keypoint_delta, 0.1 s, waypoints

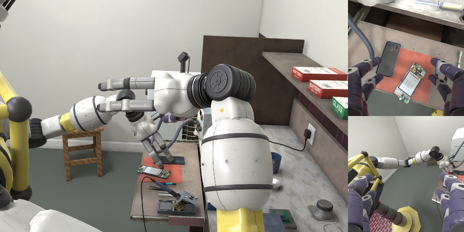R -87 353 973, -66 39 64, 75 34 57, 202, tips 29 -117 235, 29 116 235, -29 116 235, -29 -116 235. L -28 828 1568, 51 86 11, 25 -2 -97, 152, tips 29 89 234, 29 -89 234, -29 -89 234, -29 89 234. Camera 920, 2 37 93, 100 -4 0

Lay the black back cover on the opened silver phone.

R500500500500499500500499500 L507499498513502515477499513t500500500i500500500m500500500r500500500
